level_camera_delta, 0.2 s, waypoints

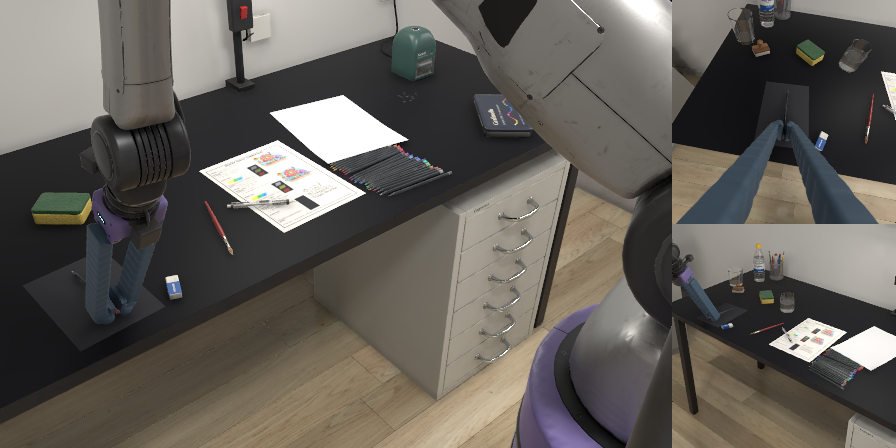R -352 735 830, -33 87 36, 73 0 68, 4. Camera 765, 0 58 82, 100 0 0

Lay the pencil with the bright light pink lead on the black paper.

R499502500500500501496
